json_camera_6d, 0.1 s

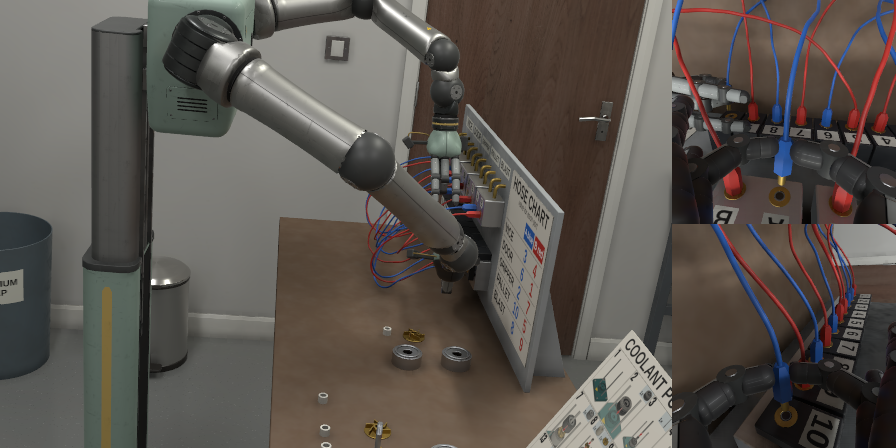R 248 95 1957, 1 16 99, 7 -99 16, 8, tips 0 -15 127, 23 87 141, 0 10 130, -23 78 145. L 243 -72 2006, -3 98 22, -1 -22 98, 7, tips 0 14 128, 23 -78 145, 0 -11 132, -23 -77 145. Base. Camera 818, 9 -94 -34
{"right": {"position": [0.248, 0.095, 1.957], "rotation": [-0.997, -0.068, 0.025, 0.071, -0.985, 0.156], "gripper": 0.008, "thumb": [0.000, -0.015, 0.127], "index": [0.023, 0.087, 0.141], "middle": [0.000, 0.010, 0.130], "ring": [-0.023, 0.078, 0.145]}, "left": {"position": [0.243, -0.072, 2.006], "rotation": [-0.999, -0.030, -0.012, -0.005, -0.219, 0.976], "gripper": 0.007, "thumb": [0.000, 0.014, 0.128], "index": [0.023, -0.078, 0.145], "middle": [0.000, -0.011, 0.132], "ring": [-0.023, -0.077, 0.145]}, "base": [0.000, 0.000, 0.000]}

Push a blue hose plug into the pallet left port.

{"right": {"position": [0.256, 0.095, 1.957], "rotation": [-0.997, -0.071, 0.021, 0.073, -0.985, 0.158], "gripper": 0.000, "thumb": [0.000, 0.001, 0.115], "index": [0.023, 0.087, 0.141], "middle": [0.000, -0.012, 0.116], "ring": [-0.023, 0.078, 0.145]}, "left": {"position": [0.253, -0.074, 2.007], "rotation": [-0.999, -0.031, -0.012, -0.005, -0.219, 0.976], "gripper": 0.000, "thumb": [0.000, -0.003, 0.117], "index": [0.023, -0.078, 0.145], "middle": [0.000, 0.018, 0.109], "ring": [-0.023, -0.078, 0.145]}, "base": [0.000, 0.000, 0.000]}
